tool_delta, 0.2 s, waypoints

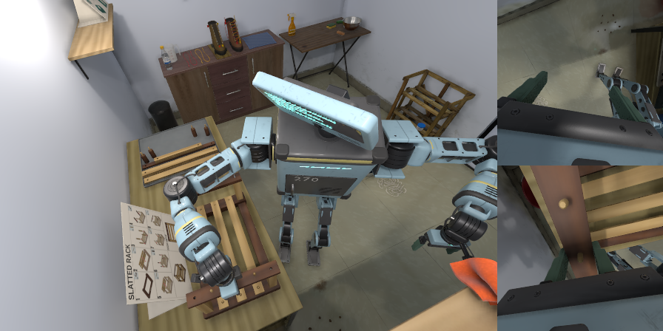R -129 842 183, 9 100 3, -32 0 95, 42. L 618 948 310, 0 100 0, -99 0 14, 110. Base. Camera 1084, -7 77 63, 100 9 0

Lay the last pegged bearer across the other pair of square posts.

R500499501500500500490 L500500500 B500500500
